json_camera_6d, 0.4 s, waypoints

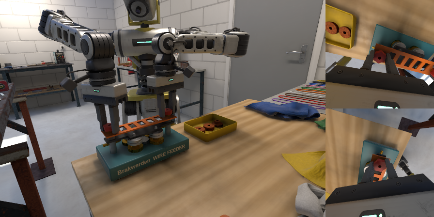R -145 50 498, 4 95 32, -89 -11 44, 32. L 14 10 594, 5 94 32, -78 24 -57, 32. Base. Camera 327, -5 -95 -32
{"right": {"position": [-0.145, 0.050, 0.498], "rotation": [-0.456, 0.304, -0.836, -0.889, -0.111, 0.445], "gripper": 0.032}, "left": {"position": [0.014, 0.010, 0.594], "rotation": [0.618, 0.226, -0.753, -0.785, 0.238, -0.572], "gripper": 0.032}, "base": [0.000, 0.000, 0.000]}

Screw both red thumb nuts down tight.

{"right": {"position": [-0.145, 0.050, 0.499], "rotation": [-0.986, 0.095, -0.135, -0.158, -0.308, 0.938], "gripper": 0.000}, "left": {"position": [0.014, 0.010, 0.594], "rotation": [-0.270, 0.326, -0.906, -0.962, -0.039, 0.272], "gripper": 0.001}, "base": [0.000, 0.000, 0.000]}
